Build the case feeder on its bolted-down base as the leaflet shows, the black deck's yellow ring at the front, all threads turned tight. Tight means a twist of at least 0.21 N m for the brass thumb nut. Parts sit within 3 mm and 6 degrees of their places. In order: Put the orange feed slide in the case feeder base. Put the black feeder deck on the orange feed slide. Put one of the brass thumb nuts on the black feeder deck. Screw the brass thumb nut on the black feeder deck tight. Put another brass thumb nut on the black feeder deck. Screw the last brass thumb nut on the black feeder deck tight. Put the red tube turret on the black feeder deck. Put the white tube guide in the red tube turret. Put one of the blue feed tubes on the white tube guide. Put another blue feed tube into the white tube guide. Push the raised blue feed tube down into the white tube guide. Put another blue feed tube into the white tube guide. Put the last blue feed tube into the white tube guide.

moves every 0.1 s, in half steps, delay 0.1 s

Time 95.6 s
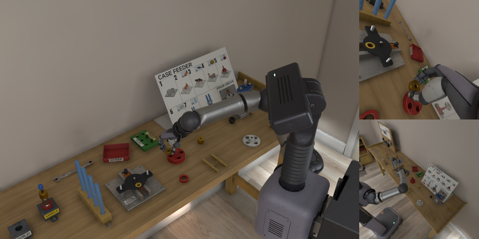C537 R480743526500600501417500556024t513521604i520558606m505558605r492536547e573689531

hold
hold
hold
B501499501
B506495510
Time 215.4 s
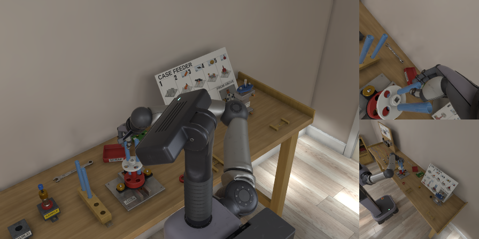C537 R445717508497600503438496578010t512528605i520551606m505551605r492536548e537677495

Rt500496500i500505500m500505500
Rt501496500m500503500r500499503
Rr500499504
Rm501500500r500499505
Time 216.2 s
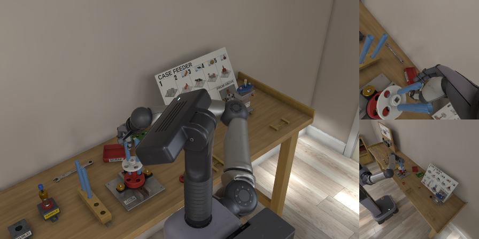C537 R445718508497600503438496578021t513523605i520557606m505556605r492534554e537677495

R500446496r500500501
R502430498500504500500
R512434496500522498500e494474486
R524448492498540498500
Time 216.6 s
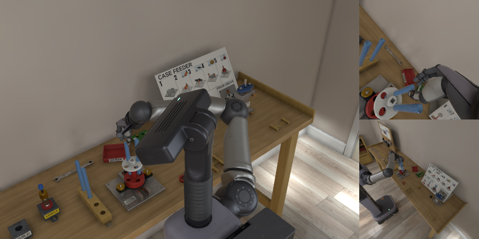C537 R445710508497600503438496578020t513523605i520556606m506556605r492534555e536674493

R534468490498552498500
R536480490496556498500
R532488492496552496500
R526490492498544496500
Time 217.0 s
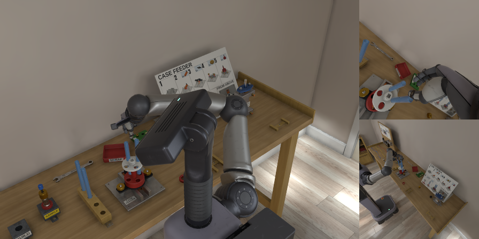C537 R450703507498600502461498592020t513523605i520556606m506556605r492534556e535669490

R520494494498534498500
R514496494500524498500
R508498496e496500502
hold
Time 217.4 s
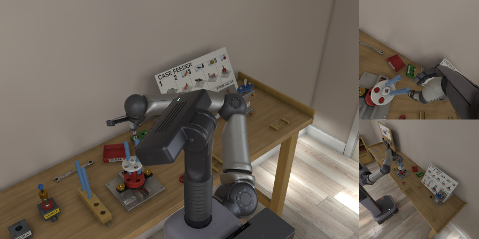C537 R454702506500600500483500599020t513523605i520556606m506556605r492534556e534666489

R500498498
R500498498500500500500
hold
R500502498t500498500i500502500m500502500
R500514496506500506500
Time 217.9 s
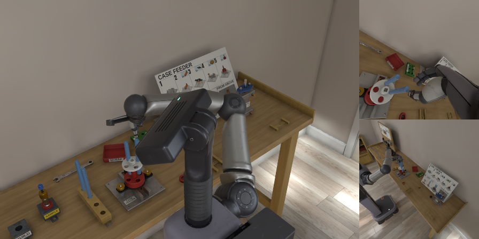C537 R455702506500600500485500599020t513523605i520556606m506556605r492534556e534666489

R500528494512500510500
R500542494514500510500
R500548496510500508500
R500544498
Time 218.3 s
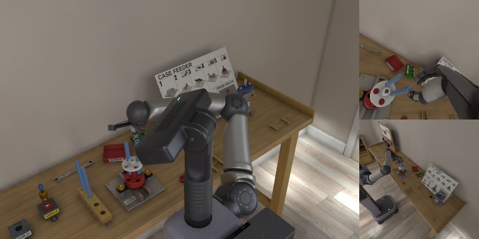C537 R455706505496600506486494599024t513521605i520558606m506558605r492534556e535667490

R498532498
R500518498
hold
hold
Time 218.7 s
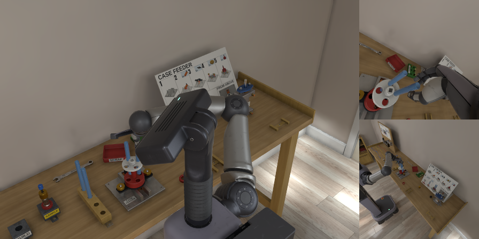C537 R455712506494600508486492599024t513521605i520558606m506558605r492534556e536669491

hold
Rt500506500i500494500m500496500
Ri500493500m500495500
Rt500506500i500493500m500495500
Rt500506500i500493499m500495500
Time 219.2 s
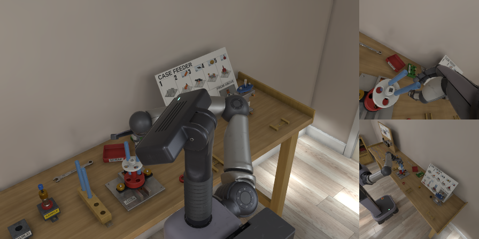C537 R455713506494600508486492599017t513525605i520554606m506555605r492534556e536669491

Rt500505500i500493499m500495500
Rt500500499i500498499m500495500
Rt500504499i499498499m500499500
Rt501509498i499497499m500499499r500500499
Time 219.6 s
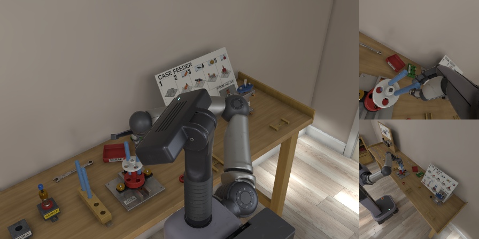C537 R455712505494600508486492599010t512527605i521549606m506550606r492534556e536669491

Rt501511498i499496499r500500497
R498498498502500498500t501508498m499498499
R498496498
R496494500500500496500t501506498m500496498r500500498
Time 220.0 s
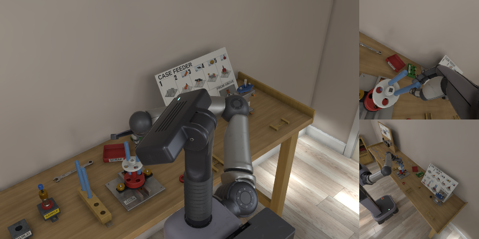C537 R455712505494600508486492599009t512529605i520550606m506551606r492534553e536669491

R494496502496500496500
R494496502496500496500
R492498502496500496500t501507498m500497499r500501499
R494498502496500494500
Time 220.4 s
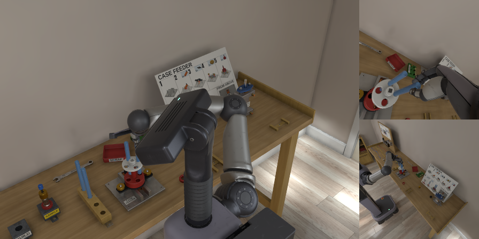C537 R454712506496600507486493599009t512528605i520549606m506550605r492534551e535669491

R494498502
R496500502498500496500
R498500500
hold
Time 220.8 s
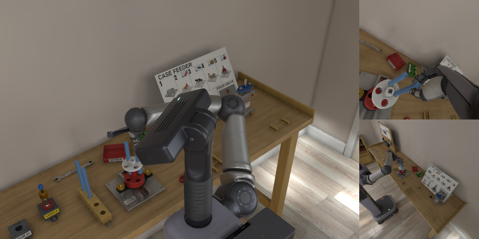C537 R453712507499600505485495599009t512528605i520549606m506550605r492535551e533668490

hold
hold
R500502496e502508504
R500506496
R502510496
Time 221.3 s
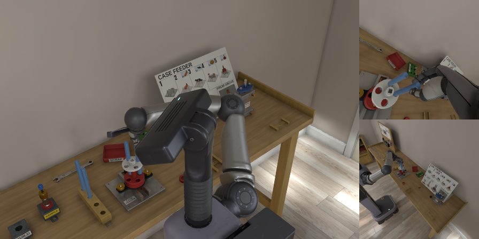C537 R453712507500600504485496599009t512528605i520549606m506550605r492535551e533669491

R500510498
R500510498
R498510498
R500512498
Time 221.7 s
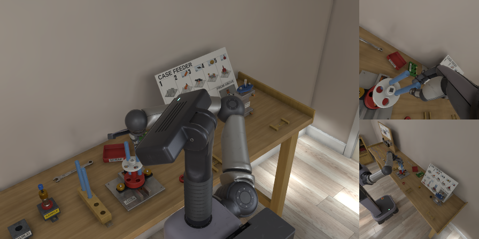C537 R454714507500600504485496599009t512528605i520549606m506550605r492535551e533670491

R500512498
R500512498
R498510496
hold
